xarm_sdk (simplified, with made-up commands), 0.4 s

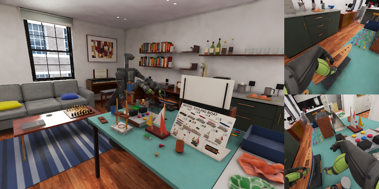R 561 -231 1010, 63 45 -63, 57 -82 -2, 71, tips 15 4 124, 24 90 125, 7 90 126, -10 40 66, -21 39 60. L 662 -93 937, 37 -50 -78, -81 -59 -1, 10, tips 15 -28 124, 16 -63 125, 6 -44 74, -10 -41 66, -21 -39 59. Base. Camera 1118 -1850 1404, -38 89 -24, 91 40 3
right.set_servo_cartesian([561.4, -231.1, 1010.3, -178.3, -50.7, 33.3])
right.set_gripper_position(626)
right.move_thumb(14.9, 4.0, 124.4)
right.move_index(23.6, 89.7, 125.5)
right.move_middle(6.6, 89.7, 125.6)
right.move_ring(-9.8, 40.5, 66.1)
right.move_little(-21.1, 39.4, 59.8)
left.set_servo_cartesian([661.9, -93.4, 937.2, -179.0, -38.6, -54.8])
left.set_gripper_position(92)
left.move_thumb(15.1, -28.2, 124.1)
left.move_index(16.1, -63.5, 124.9)
left.move_middle(6.5, -43.6, 74.3)
left.move_ring(-9.8, -40.6, 66.2)
left.move_little(-21.4, -39.1, 59.3)
base.move(0.0, 0.0, 0.0)

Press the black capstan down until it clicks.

right.set_servo_cartesian([563.2, -231.1, 1009.1, -178.2, -50.7, 33.2])
right.move_thumb(14.8, 4.1, 124.4)
right.move_index(23.6, 90.6, 125.5)
right.move_ring(-9.8, 40.5, 65.7)
right.move_little(-21.7, 39.5, 59.4)
left.set_servo_cartesian([659.4, -98.9, 921.7, -180.2, -37.9, -54.8])
left.set_gripper_position(105)
left.move_thumb(15.3, -28.3, 124.1)
left.move_index(14.1, -67.5, 125.3)
left.move_middle(6.4, -43.7, 74.2)
left.move_ring(-9.8, -40.5, 65.4)
left.move_little(-20.7, -39.1, 59.8)
base.move(-0.3, -0.2, 0.0)
